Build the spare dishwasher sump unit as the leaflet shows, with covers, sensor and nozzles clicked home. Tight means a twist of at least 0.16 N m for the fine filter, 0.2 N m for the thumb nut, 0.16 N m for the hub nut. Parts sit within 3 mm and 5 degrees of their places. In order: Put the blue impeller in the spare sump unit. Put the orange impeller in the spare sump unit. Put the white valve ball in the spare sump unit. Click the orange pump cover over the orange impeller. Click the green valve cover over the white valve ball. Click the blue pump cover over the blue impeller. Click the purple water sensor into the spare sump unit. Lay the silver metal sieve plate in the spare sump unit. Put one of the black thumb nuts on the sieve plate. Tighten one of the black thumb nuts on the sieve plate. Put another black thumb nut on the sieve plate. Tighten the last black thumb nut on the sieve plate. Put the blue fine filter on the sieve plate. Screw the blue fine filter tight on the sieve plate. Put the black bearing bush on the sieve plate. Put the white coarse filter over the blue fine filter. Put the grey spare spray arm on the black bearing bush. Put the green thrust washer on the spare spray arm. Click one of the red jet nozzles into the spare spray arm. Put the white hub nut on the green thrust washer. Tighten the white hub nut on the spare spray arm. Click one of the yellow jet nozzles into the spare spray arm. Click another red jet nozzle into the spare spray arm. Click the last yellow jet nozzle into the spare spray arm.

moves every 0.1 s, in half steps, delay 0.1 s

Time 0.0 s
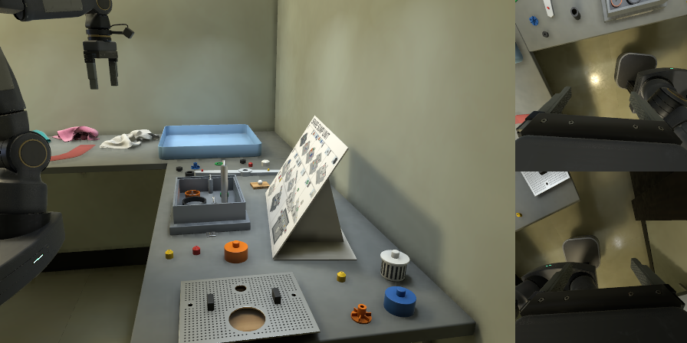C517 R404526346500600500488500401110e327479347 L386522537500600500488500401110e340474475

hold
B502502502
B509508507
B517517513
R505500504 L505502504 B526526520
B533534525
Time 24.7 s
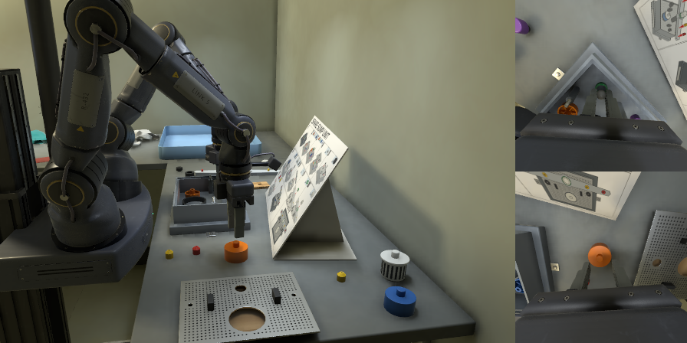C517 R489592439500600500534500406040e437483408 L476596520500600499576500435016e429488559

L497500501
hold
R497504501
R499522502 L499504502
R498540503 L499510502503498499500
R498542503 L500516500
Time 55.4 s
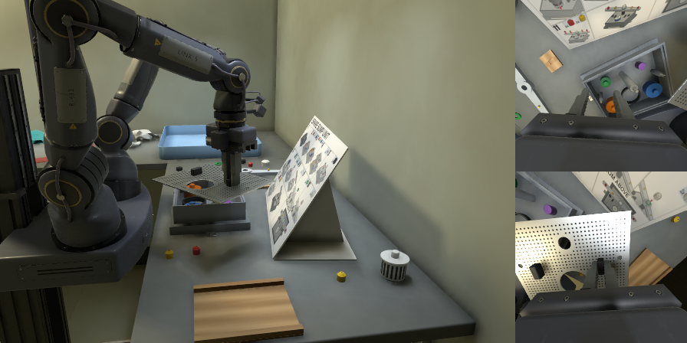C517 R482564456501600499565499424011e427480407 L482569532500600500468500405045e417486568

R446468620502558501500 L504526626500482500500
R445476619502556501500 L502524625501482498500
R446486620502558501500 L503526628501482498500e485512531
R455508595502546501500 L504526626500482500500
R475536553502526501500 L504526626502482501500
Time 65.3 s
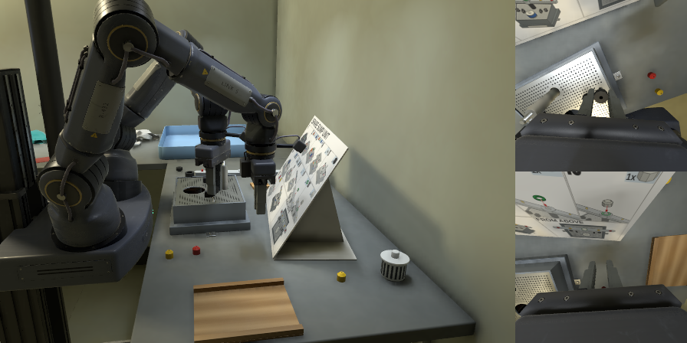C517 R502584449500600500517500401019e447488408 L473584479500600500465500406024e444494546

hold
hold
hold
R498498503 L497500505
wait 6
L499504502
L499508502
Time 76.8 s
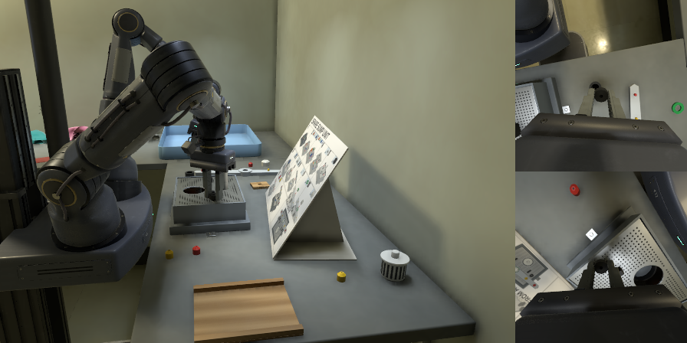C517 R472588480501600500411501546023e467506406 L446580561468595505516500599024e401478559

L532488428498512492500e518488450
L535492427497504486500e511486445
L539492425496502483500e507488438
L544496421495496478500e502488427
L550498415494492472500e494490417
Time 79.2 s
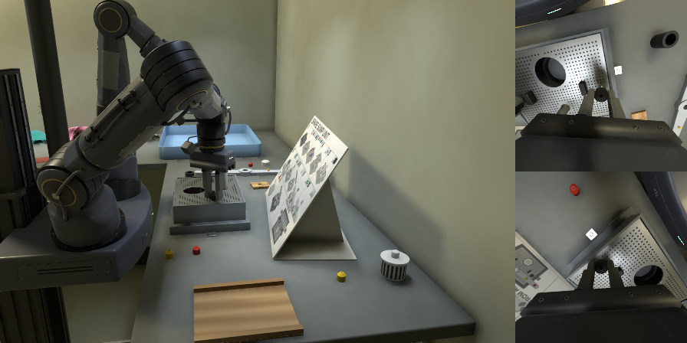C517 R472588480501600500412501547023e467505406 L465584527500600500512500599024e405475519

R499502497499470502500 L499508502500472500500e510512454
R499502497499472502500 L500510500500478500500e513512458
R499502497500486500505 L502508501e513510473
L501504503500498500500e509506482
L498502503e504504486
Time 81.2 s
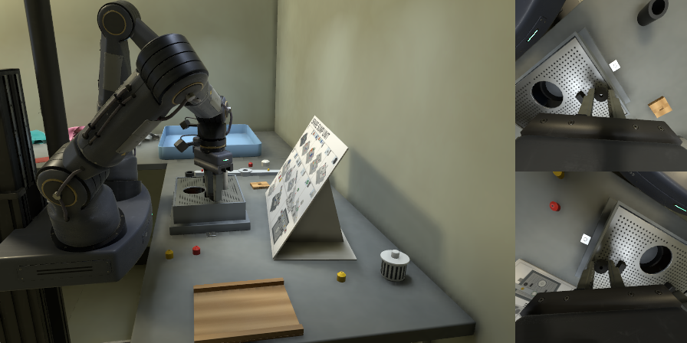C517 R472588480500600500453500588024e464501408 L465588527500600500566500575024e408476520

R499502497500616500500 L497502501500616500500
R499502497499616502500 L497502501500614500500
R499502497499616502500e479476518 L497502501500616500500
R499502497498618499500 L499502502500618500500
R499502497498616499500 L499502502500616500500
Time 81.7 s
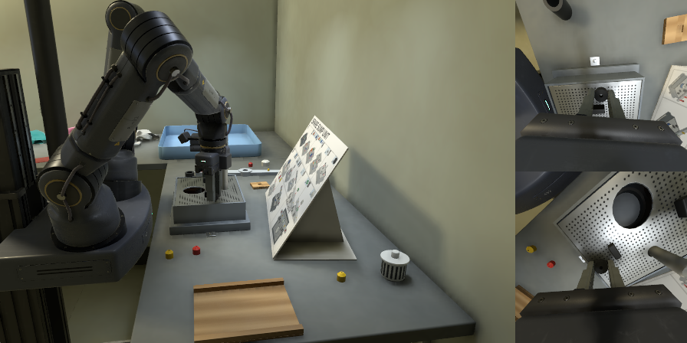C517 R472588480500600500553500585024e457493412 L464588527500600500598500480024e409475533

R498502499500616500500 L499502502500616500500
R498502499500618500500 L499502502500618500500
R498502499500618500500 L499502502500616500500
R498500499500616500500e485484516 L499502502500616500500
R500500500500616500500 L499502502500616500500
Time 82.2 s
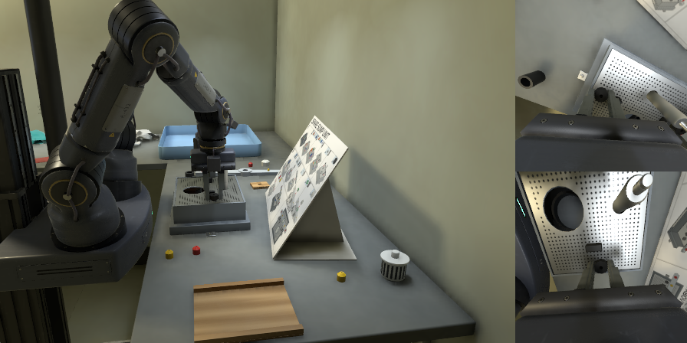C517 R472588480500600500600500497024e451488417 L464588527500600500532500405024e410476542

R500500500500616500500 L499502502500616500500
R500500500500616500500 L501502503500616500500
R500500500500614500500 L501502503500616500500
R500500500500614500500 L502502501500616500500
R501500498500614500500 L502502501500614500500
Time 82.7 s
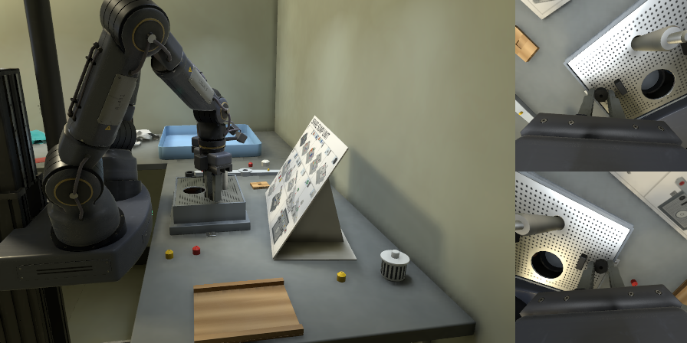C517 R472589480500600500546500411023e446484422 L464588527500600500433500425024e410477549

R503500499500616500500 L502502501500616500500
R503500499501618498500 L502502501500618500500
R501500498501618498500e484492514 L502502501500618500500
R502500497501616498500 L500502500500618500500
R502500497500616500500 L500502500500616500500
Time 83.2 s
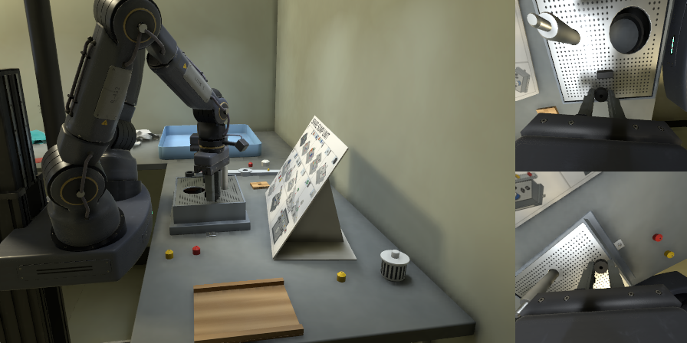C517 R472589480500600500446500416023e442481427 L465588528500600499402500521024e411478554

R502500497500614500500 L500502500500616500500e507504507
R502500497501616498500 L500502500500618500500
R500500496501618498500 L500502500501618498500
R500500496500616500500 L500502500501616498500
R500500496498612499500 L500502500500612500500
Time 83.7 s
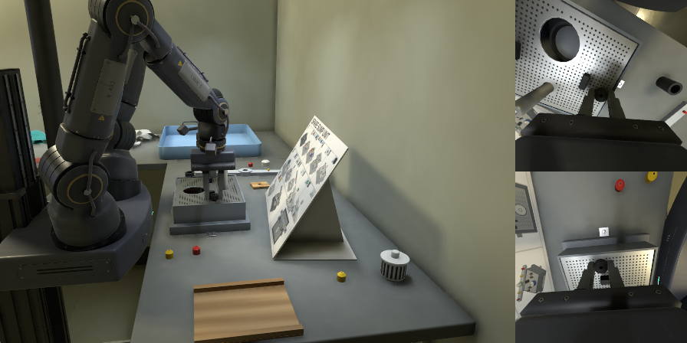C517 R472589480500600500401500515023e438479432 L465589527500600499479500598024e412480557

R500500496498590499500 L500502500500590500500
R500500496498570499500e476492530 L500502500501572498500
R498502496500560500500e460490551 L500502500501562498500
R498502496500554500500e449490567 L500502500500554500500
R498500496498534499500 L500502500500534500500
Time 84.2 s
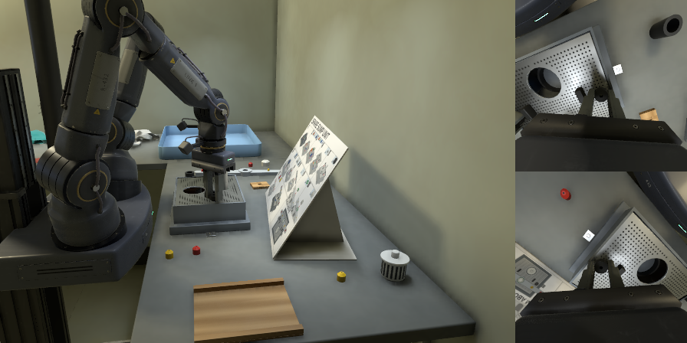C517 R472589480500600501425500566023e429476442 L465589527499600500535501594024e413481560

L500502500501514498500
hold
hold
R498500496499500502510 L500502500501500498510
hold
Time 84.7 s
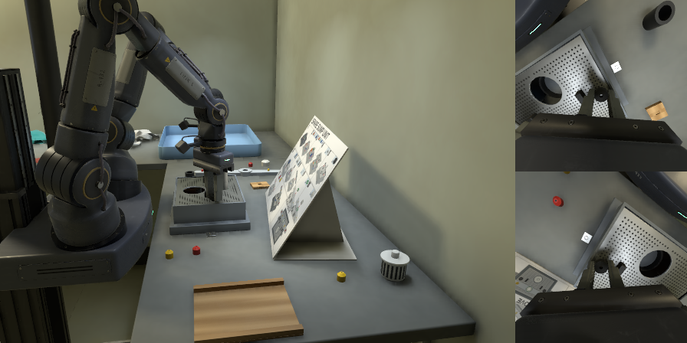C517 R472589480500600500429500570023e428476444 L465589527500600500540500591024e413481560

hold
hold
hold
L496498500500500500500
R498500499500492500500e493500510 L497498501500492500500
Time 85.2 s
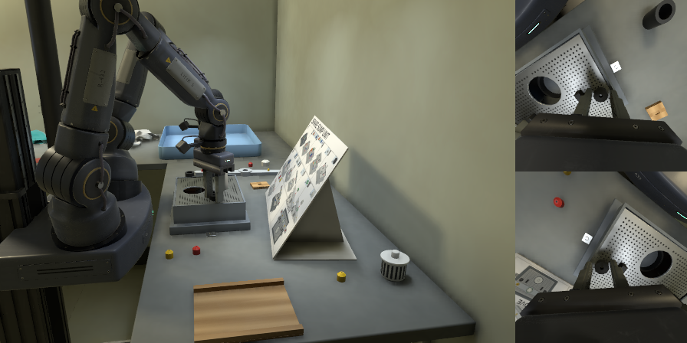C517 R472589480500600500429500570033e428476444 L465589527500600500540500591034e414481560

R498500499501454498500e495500508 L498498499500454500500
R498500499499412497500 L500498500500412500500
R498498499500390500500 L500500500500392500500
R498498499500386500500 L498500499500386500500
R498498499500386500500 L498498499500386500500
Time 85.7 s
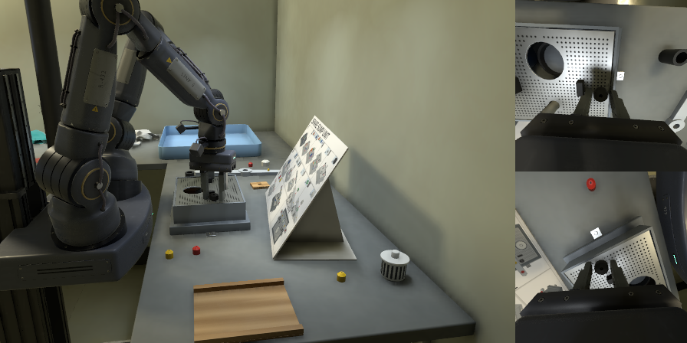C517 R472589480501600500400501493033e430476441 L465589527500600500459500591034e413480557

R498500499500386500500 L497498501500384500500
R498500499500384500500 L497500501500384500500
R498500499500386500500 L497500501502388501500
R498498499500384500500 L496498500502384501500
R500498500500388500500 L496498500500386500500
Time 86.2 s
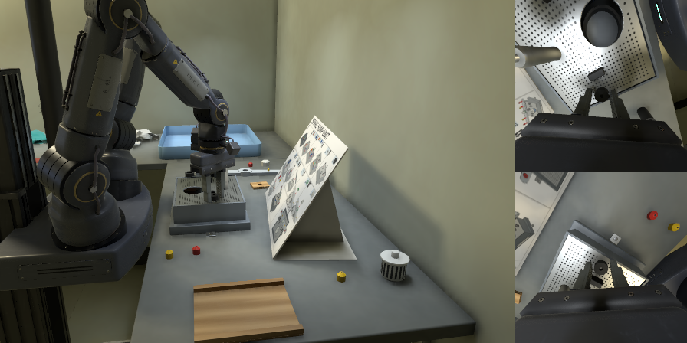C517 R472589480500600500447500415033e435478435 L465589528500600500402500520034e412478553

R497498501500386500500 L496500500501386498500e494494477
R497500501500386500500 L498500499500386500500
R498500499500388500500 L499498497500386500500
R498500499500386500500 L498498499500384500500
R498498499500386500500 L497500498500388500500
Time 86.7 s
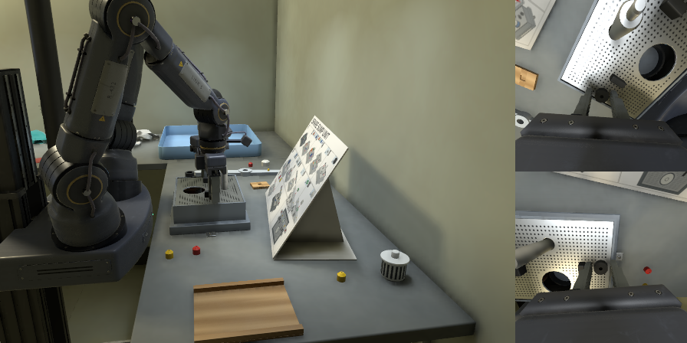C517 R473589480500600500546500411033e440480429 L465589528500600500434500425034e411477548

R498498499500384500500 L497500501500384500500
R498500499500384500500 L498498499500384500500
R498500499500384500500 L498498499500384500500
R498500499500384500500 L499498497500384500500e499494468
R498498499501384498500 L498500499500384500500
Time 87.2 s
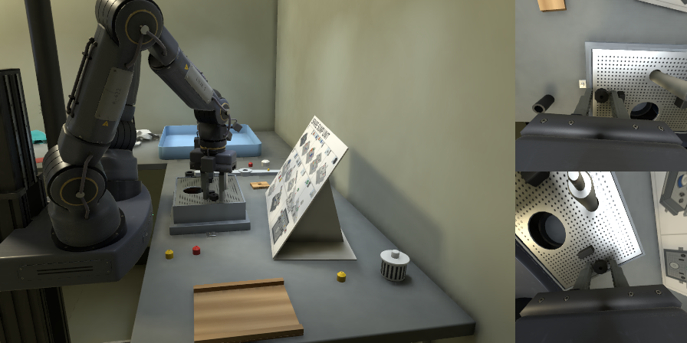C517 R473589480500600500600500506033e444482424 L465589527500600500541500409034e410476542

R498498499501386498500 L498500499500386500500
R497498501500384500500 L498500499500384500500
R497500501500384500500 L499498497500384500500
R498500499500386500500 L498498499500386500500
R498500499500386500500 L498498499500386500500
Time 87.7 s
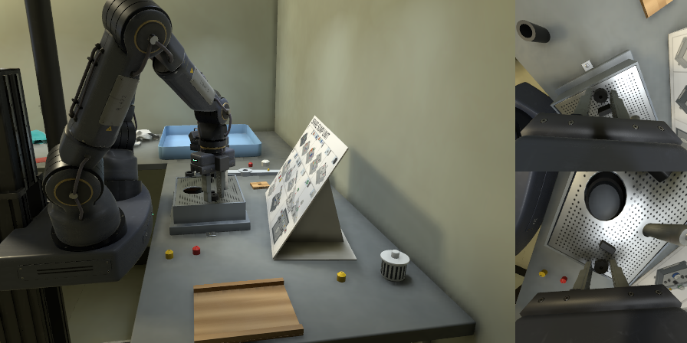C517 R472589480500600500553500585033e449485420 L465589527500600500598500481034e409475534

R500498500500386500500 L498500499500386500500
R500498500501386498500 L500500500500386500500
R497500501501384498500 L499500502502386501500e499506440
R496500500498384499500e527526477 L497498501502386501500
R497500501500394500496 L498498499501394498496
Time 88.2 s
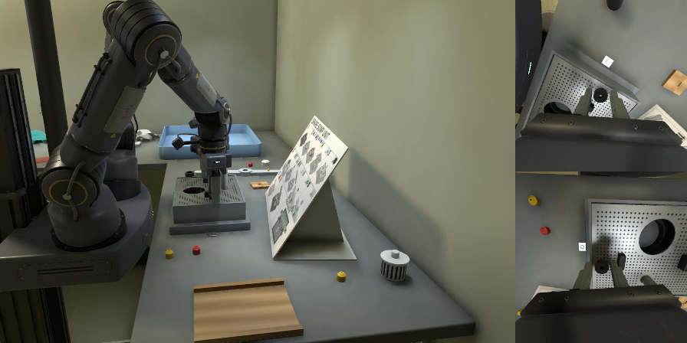C517 R472589480500600500452500588033e455491415 L465589527499600500566500575034e409476520

R500498500500434500500 L500498500501432498500
R498498499500474500496 L499500502500474500496
R497498501500496500496 L499500502500496500496
L497500501
R500500500500502500496 L497498501500502500496
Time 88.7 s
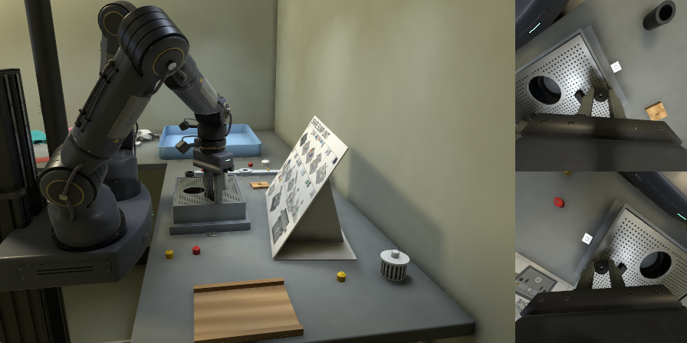C517 R472589480500600500429500570026e457493413 L465589527500600500540500592026e409477515

hold
R501500498500500500496 L497498501500500500496
hold
R501500498499500497496 L497498501500500500496
R501500498499508497505 L497498501500508500505
R501500498500548500500 L497500501500548500500
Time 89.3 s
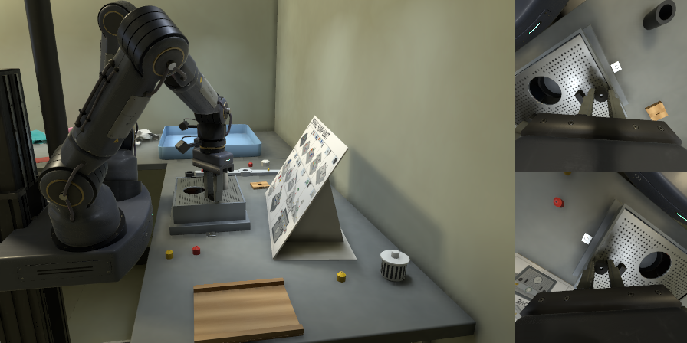C517 R472589480500600500429500571023e456492413 L465589527500600500542500591023e409477516

R501500498500590500500 L497500501500590500500
R501500498498612499500 L497500501500612500500
R501500498498618499500 L497500501500614500500
R501500498500618500500 L497500501500614500500
R501500498500618500500 L496500502500616500500
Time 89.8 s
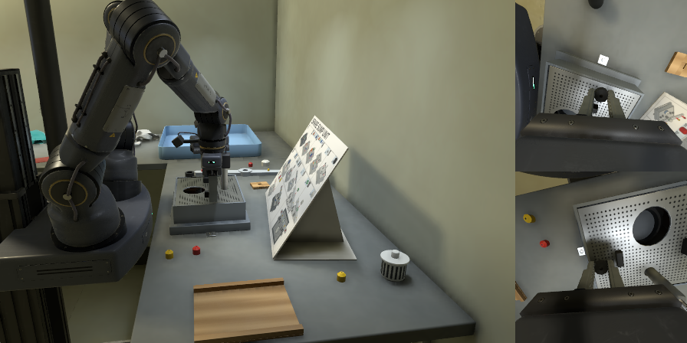C517 R472589480500600500525500597023e452488417 L465589527500600500600500510023e409475529

R501500498500618500500 L498500503500616500500
R501500498500618500500 L498500503500614500500
R501500498500616500500 L498500503500614500500
R500500496500616500500 L501500503500614500500
R500500496500618500500 L501500503500614500500
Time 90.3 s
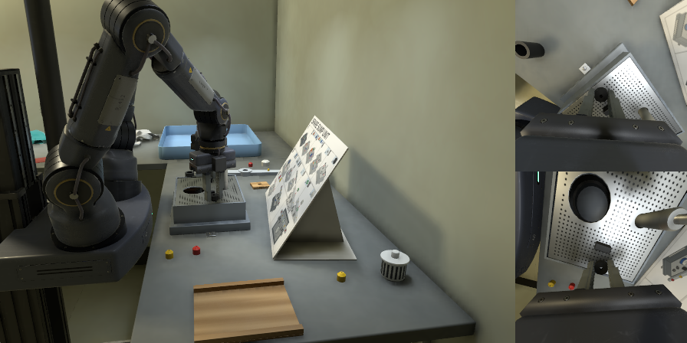C517 R472589480500600501596500526023e446484422 L464589527500600500558500418023e410475540

R500500496500616500500 L501500503500612500500
R499500497500616500500 L501500503500614500500
R499500497499618502500 L501500503500616500500
R499500497499618502500 L502500501500616500500
R499500497500616500500 L502500501500614500500
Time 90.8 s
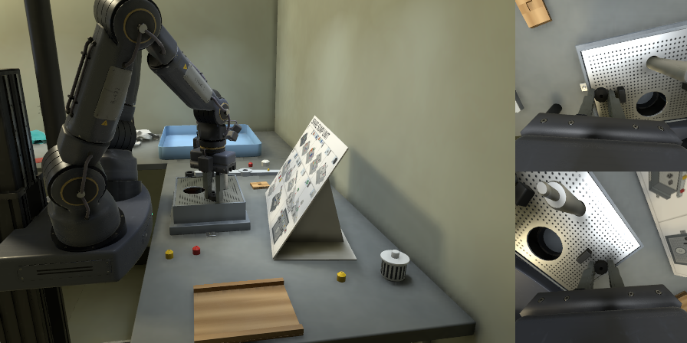C517 R472589480500600501579500439023e442481427 L464589527500600500469500405023e410477547

R499500497500620500500 L502500501500616500500
R499500497500620500500 L502500501500616500500
R499500497500614500500 L503500499500614500500
R499500497500616500500 L503500499500616500500
R498500499500614500500 L501500498500612500500e505504510
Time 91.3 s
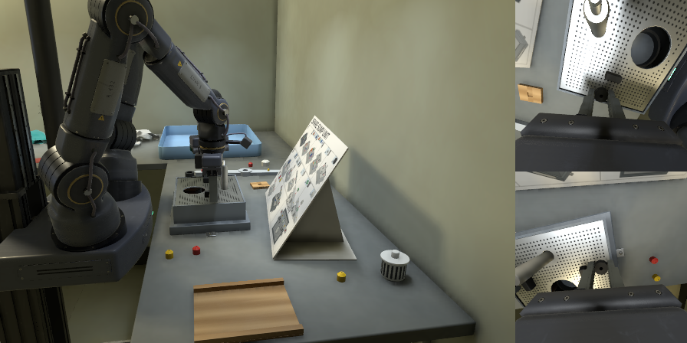C517 R472589480501600500484500401023e437479432 L464589528500600500402500480023e411478552

R498500499500616500500 L501500498500614500500
R498500499500614500500 L501500498500614500500
R498500499500614500500 L501500498500614500500
R498500499501616498500e486496517 L499500497500616500500
R498500499501614498500 L499500497500614500500
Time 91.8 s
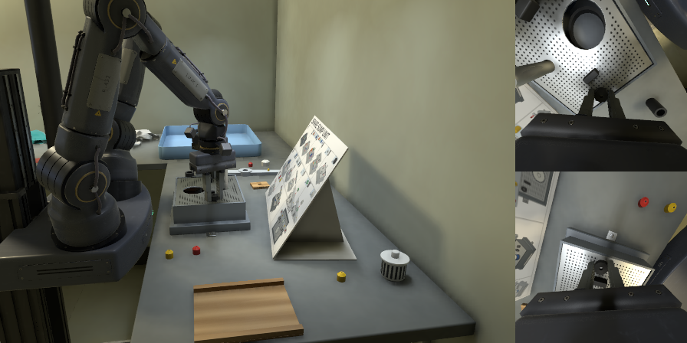C517 R472589480500600500407500464023e433477438 L465589528500600500434500575023e412479556

R500500500500614500500 L499500497500614500500
R500500500501616498500 L498498499500616500500
R500500500501616498500e472496539 L498498499500616500500
R500500500500606500500e460498558 L498498499500606500500
R501500498501568498500 L498498499500570500500
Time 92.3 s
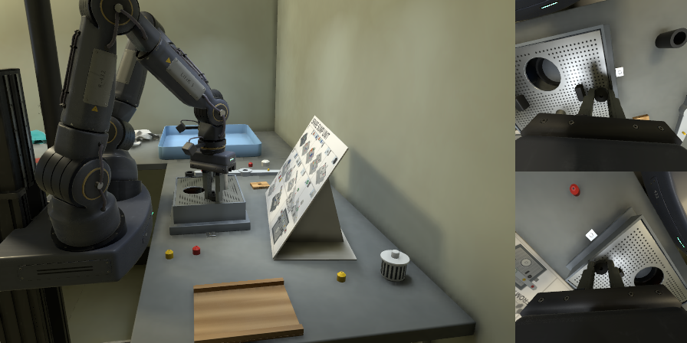C517 R472589480500600500426500567023e426476447 L465589527500600500536500593023e414481560

hold
R501500498501504498500
hold
R501500498498500499510 L497498501502500501510
hold
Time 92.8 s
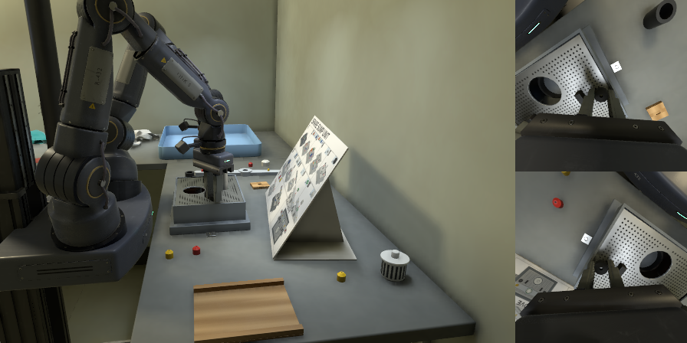C517 R472589480500600499429500571023e424476449 L465589527500600500541500591023e414481560

R501500498501498498500
hold
hold
hold
R497498498500492500500e496500507 L498500499500492500500
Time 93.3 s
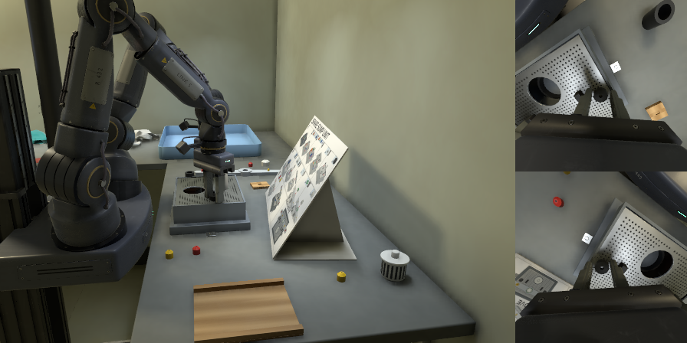C517 R473589480500600500429500570033e425476449 L465589527500600500540500592033e414481560

R498498499500452500500e497500505 L498500499500452500500
R497500501500410500500 L498500499500410500500
R498500499500388500500 L498498499500390500500
R498498499500384500500 L500498500501386498500
R498498499500384500500 L498498499501384498500
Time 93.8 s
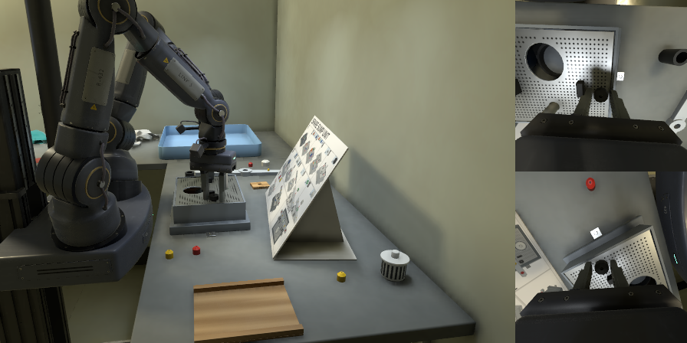C517 R473589480500600500400500504033e427476445 L465589528500600500469500595033e413480558

R498498499500386500500 L497498501500384500500e494492480
R498500499500388500500 L497498501500386500500
R498500499500386500500 L498500499500386500500
R498498499500384500500 L496500500500384500500
R498498499500384500500 L496500500500384500500
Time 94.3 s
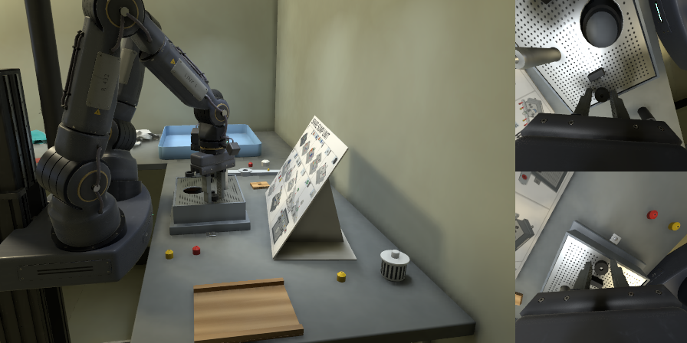C517 R473589480500600500447500415033e433477438 L465589528500600500402500520033e412479553

R497498501500384500500 L496498500500384500500
R497500501500388500500 L498498499500388500500
R498500499500386500500 L498498499500386500500
R498498499500388500500 L498500499500386500500
R498498499500388500500 L498500499502386501500e498494473
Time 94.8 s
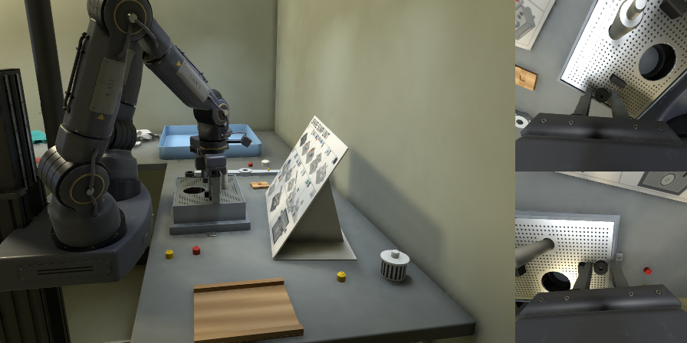C517 R472589480500600500556500417033e438479432 L464589528500600499443500418033e411477549

R498500499500386500500 L497498498502386501500
R498500499500386500500 L498498496500388500500
R497498501500386500500 L498500499500386500500
R498498499500384500500 L498500499500384500500
R498500499500386500500 L498498499501386498500
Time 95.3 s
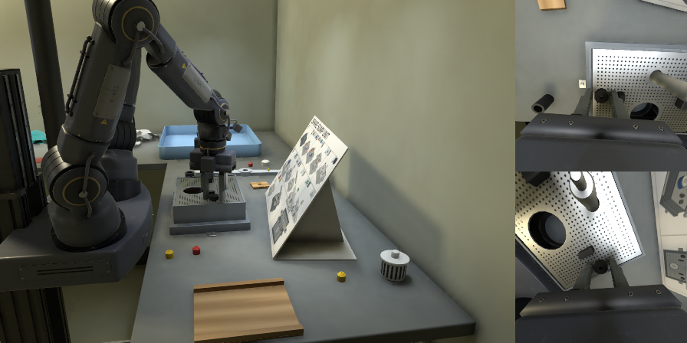C517 R472589480500600500600500496033e442481426 L465589527500600500532500405033e410476542

R498500499500384500500 L498498499501384498500
R498498499500386500500 L498498499500386500500
R498498499500384500500 L499500497500384500500e500496460
R497500501501386498500 L498500499500386500500
R497500501501386498500 L500498500500384500500
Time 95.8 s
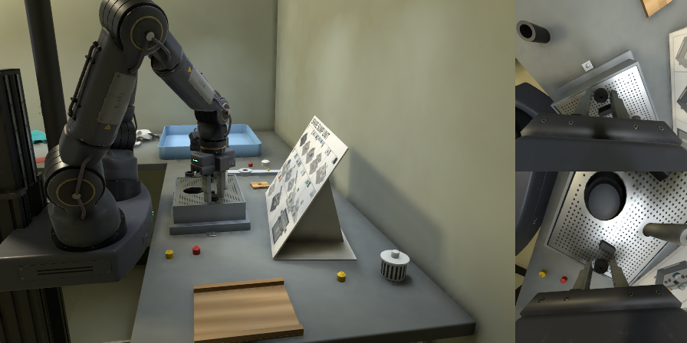C517 R472589480500600500553500585033e447484422 L465589527500600500598500480033e409475534

R498500499500386500500 L500498500500384500500
R500498500498386499500 L498500499500386500500
R498498499500386500500 L498500499501388498500
R497500501500386500500 L497498501501388498500
R498500499500394500496e526522479 L499498502500396500496
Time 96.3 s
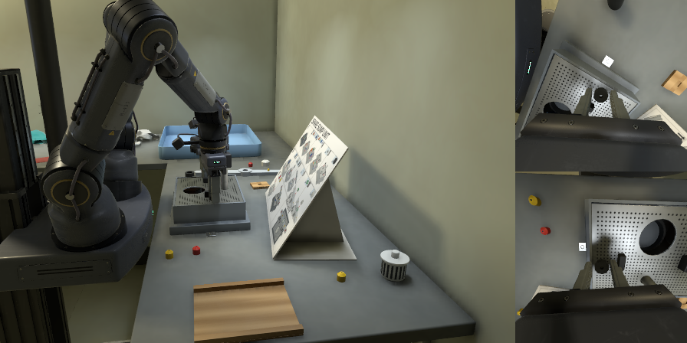C517 R472589480500600500453500588033e452488417 L465589527500600500566500575033e409476521

R498498499500430500500 L499500502500432500500
R499498502500474500496 L500500500500474500496
hold
R497500501500500500496 L497498501500500500496
hold
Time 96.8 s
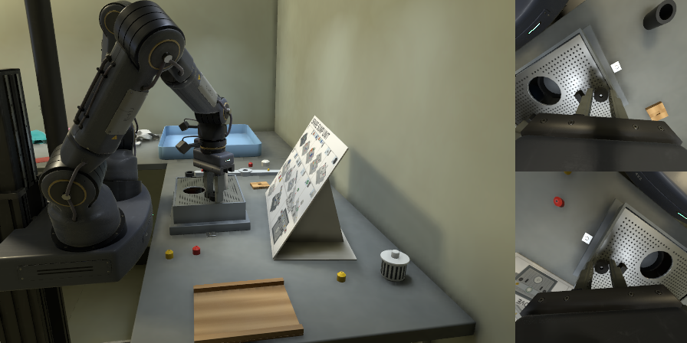C517 R472589480500600500428500570026e455490415 L465589527500600500540500592025e409476517

R498500499500502500496 L498498499500500500496
hold
R499498497500500500496 L499500502500500500496
hold
R499498497498508499496 L499500502500508500496
R499500497498546499505 L497500501500548500505
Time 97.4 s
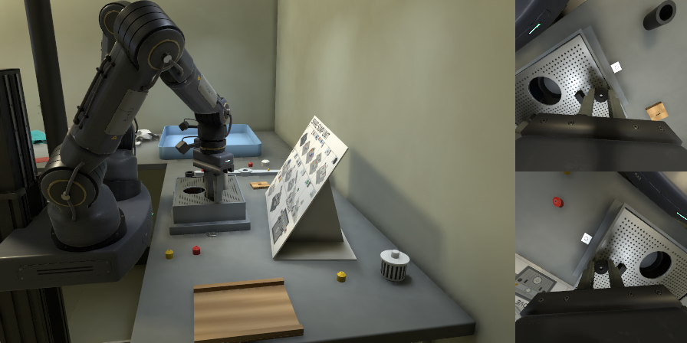C517 R472589480500600500429500570024e454490415 L465589527500600500541500591024e409476517

R499500497498590499500 L497500501500590500500
R499500497498610499500 L497500501500610500500
R499500497498616499500 L497500501500614500500
R499500497500616500500 L497500501500614500500
R499500497500616500500 L497500501500614500500
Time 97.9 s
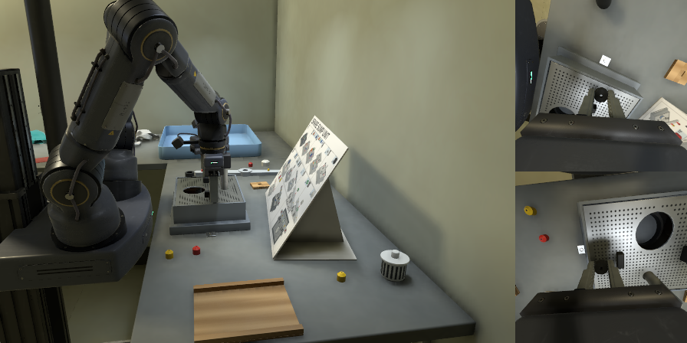C517 R472589480500600500504500600023e450486419 L465589527500600500595500531023e409475529

R499500497500618500500 L499500502500616500500
R499500497500618500500 L499500502500616500500
R499500497500618500500 L499500502500614500500
R499500497499618502500 L499500502500616500500
R499500497499616502500 L499500502500614500500
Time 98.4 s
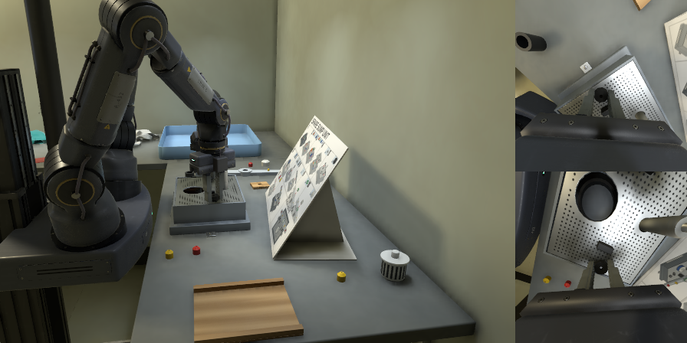C517 R472589480500600501593500537023e445483424 L464589527500600500567500426023e410476540

R499500497500618500500 L499500502500616500500
R499500497500618500500 L501500503500616500500
R499500497500616500500 L501500503500614500500
R499500497500618500500 L501500503500616500500
R499500497500618500500 L502500501500616500500
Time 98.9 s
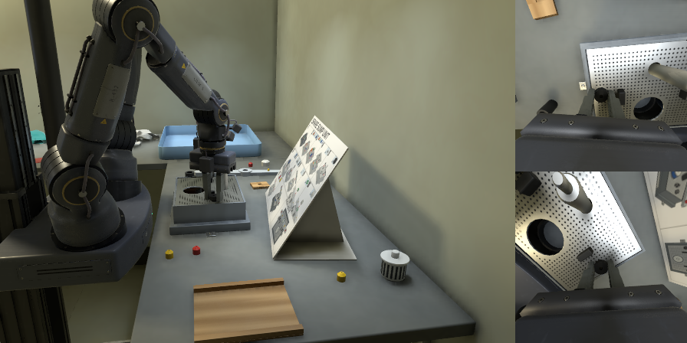C517 R472589480500600501585500447023e440480429 L464589527501600500479500402023e411477547

R499500497500618500500 L502500501500614500500
R499500497500616500500 L502500501500614500500e505504510
R499500497502616501500 L502500501500614500500
R499500497502616501500 L502500501500614500500
R499500497500616500500 L502500501500614500500
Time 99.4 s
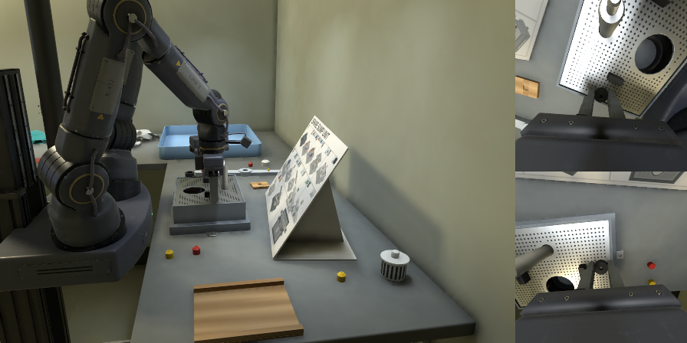C517 R472589480500600500495500400023e436478434 L464589528500600499404500470023e411478552

R499500497500616500500 L501500498500614500500
R499500497500618500500 L501500498500616500500
R499500497500616500500 L501500498501612498500
R499500497500618500500 L501500498501614498500
R499500497500616500500 L501500498500616500500
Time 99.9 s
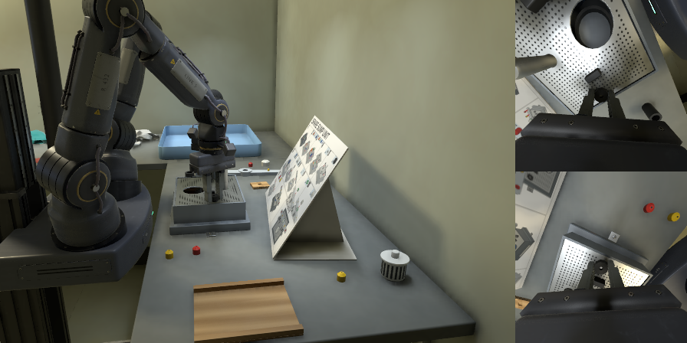C517 R472589480500600500411500455023e431477441 L465589528500600500426500568023e413480556

R499500497500614500500 L501500498500614500500
R499500497500616500500 L498500499500614500500
R499500497500616500500 L498500499500614500500
R499500497500608500500e469502549 L498500499500606500500
R499500497500570500500 L498500499500568500500
